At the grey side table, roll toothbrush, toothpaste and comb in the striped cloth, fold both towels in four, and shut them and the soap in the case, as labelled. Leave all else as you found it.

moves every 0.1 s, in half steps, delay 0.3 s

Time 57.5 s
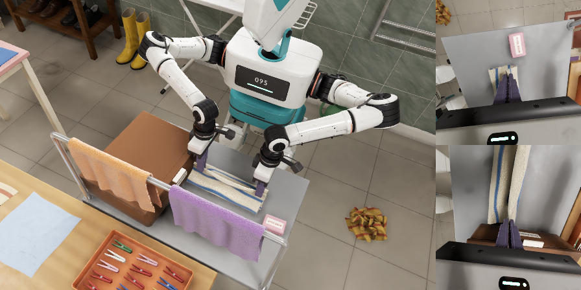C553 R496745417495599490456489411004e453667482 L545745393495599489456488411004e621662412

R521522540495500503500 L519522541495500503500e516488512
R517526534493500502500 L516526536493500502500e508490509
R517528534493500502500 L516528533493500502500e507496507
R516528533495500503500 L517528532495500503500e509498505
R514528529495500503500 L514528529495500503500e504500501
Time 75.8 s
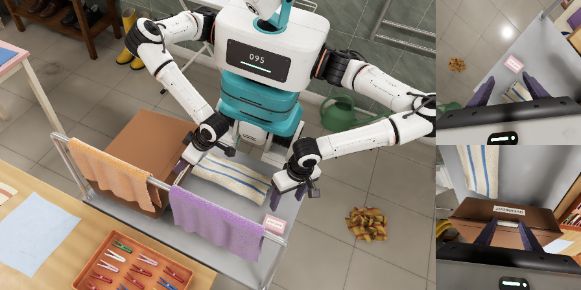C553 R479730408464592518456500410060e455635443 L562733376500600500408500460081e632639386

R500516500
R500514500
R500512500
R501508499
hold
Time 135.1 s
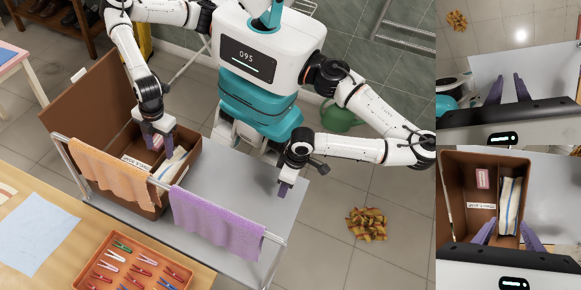C553 R463723414503600498589497454068e430637482 L563739390500600500456500410030e637666380

R499580499e499536483
R500550500
R500516500
hold
hold
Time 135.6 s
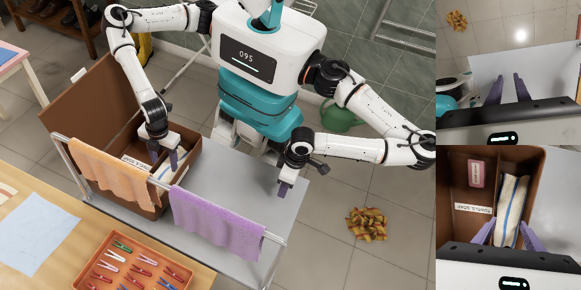C553 R463743415503600499590497456068e430645477 L563739390500600500456500410030e637666380

hold
hold
Re511476494
Re523454486
Re529446483
Re532448483
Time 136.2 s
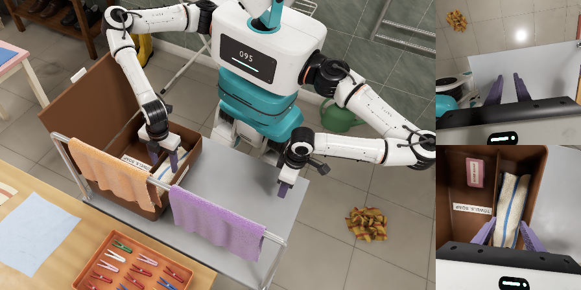C553 R463743415503600498590496456068e430643477 L563739390500600500456500410030e637666380

Re534452483
Re526468486
hold
hold
hold
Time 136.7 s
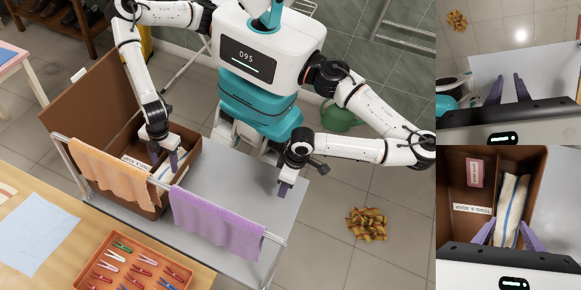C553 R463743415503600498590497456068e438631472 L563739390500600500456500410030e637666380

hold
R500516500e494516497
R500534500500500500503e487536494
R501542499e484546494
R501538499e487544494
R501522501e491528498
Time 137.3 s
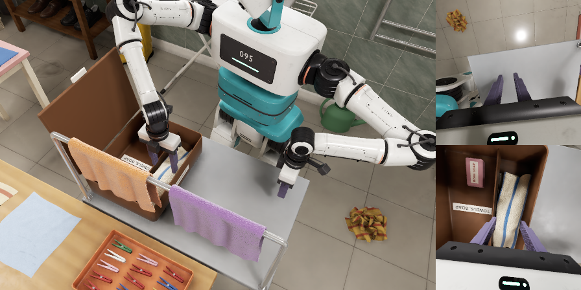C553 R463745415503600498590497456068e437634471 L563739390500600500456500410030e637666380

R500506500
R500500500
hold
hold
hold
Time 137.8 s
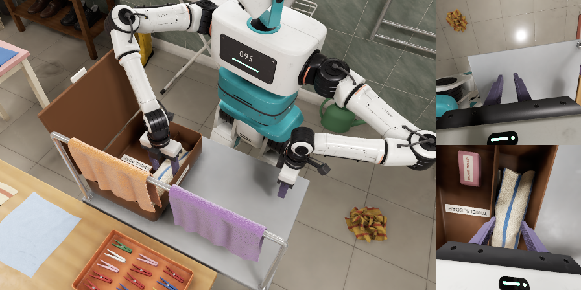C553 R463751415503600498590497456071e435640471 L563739390500600500456500410030e637666380

R500502500
R500506500e497510500
R500510500e493518502
R500512500e492520503
R501510499e493518502
R500510500e493520502
R500510500e494520500
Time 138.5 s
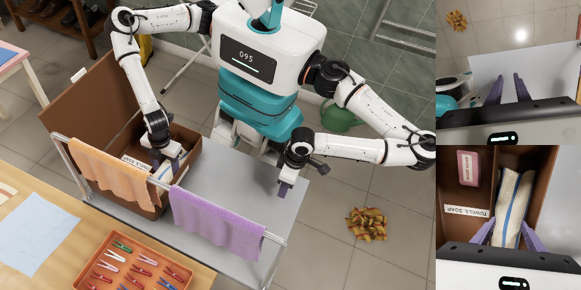C553 R463753415503600498590497456071e434643471 L563739390500600500456500410030e637666380

R500512500e493516505
R500510500e496516502
R500510500
R500510500
R500512500
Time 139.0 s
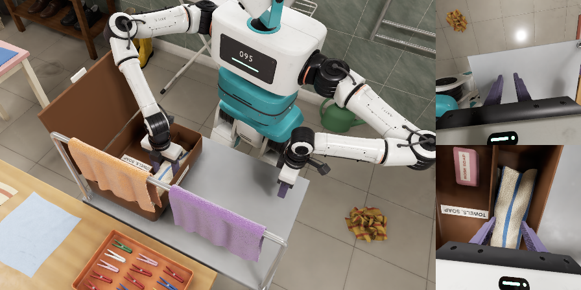C553 R464756415503600498590497456071e432648472 L563739390500600500456500410030e637666380

R500512500
R500512500
R500514500
R500500500
hold
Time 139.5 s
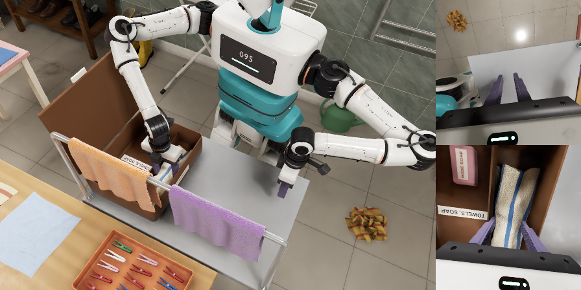C553 R464758415503600498590496456071e432650472 L563739390500600500456500410030e637666380

hold
hold
hold
hold
hold
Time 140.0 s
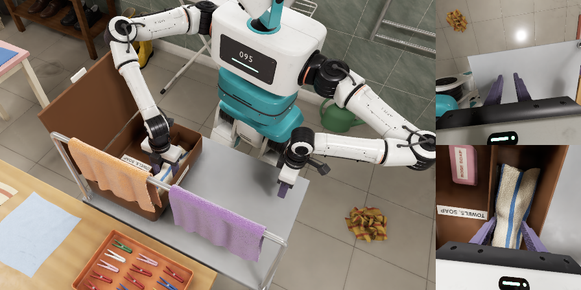C553 R464758414503600498590496456071e432650472 L563739390500600500456500410030e637666380

R501504501
R501506501
hold
R499508501
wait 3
R500508503
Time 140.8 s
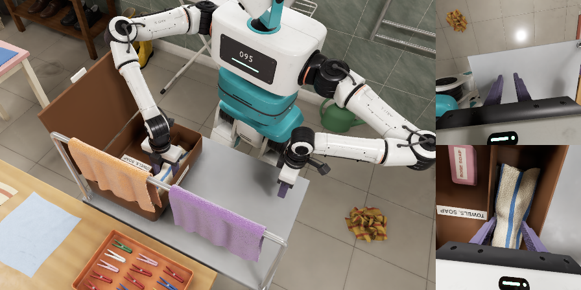C553 R464759414503600498590496456071e432650472 L563739390500600500456500410030e637666380

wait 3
R500508503501500501496
hold
hold
R497508503503500503496
hold
R497508503501500501496
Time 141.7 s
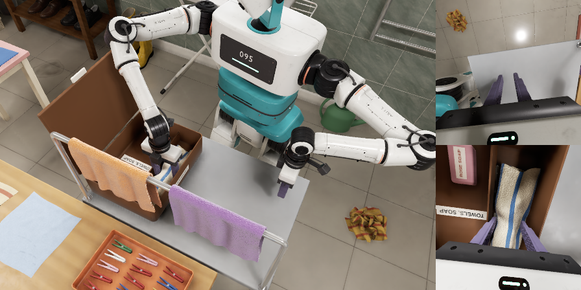C553 R464759414504600497590495456067e432650472 L563739390500600500456500410030e637666380

hold
R497508503501500501496
hold
R496508504503500503496
hold
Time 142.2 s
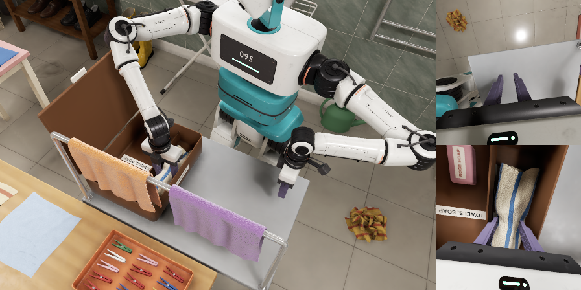C553 R464759414504600497590495456056e432650472 L563739390500600500456500410030e637666380

R496508504502500504496
hold
R500508503501500501496
hold
R500508503503500500496
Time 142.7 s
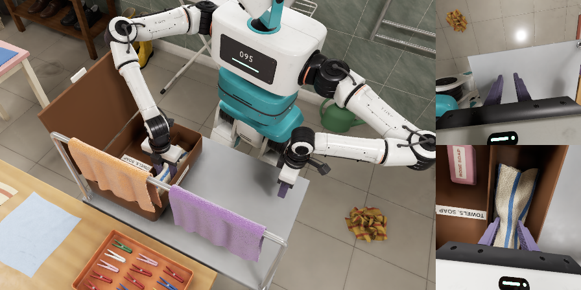C553 R464759414503600497590496456048e432650472 L563739390500600500456500410030e637666380

hold
R500510503501500501496
hold
R500508503501500501496
hold
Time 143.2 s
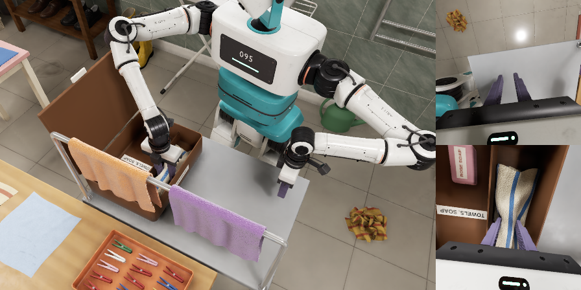C553 R463759414503600498590496456038e432650472 L563739390500600500456500410030e637666380

R502508504501500501496
hold
hold
hold
R501510501503498500496
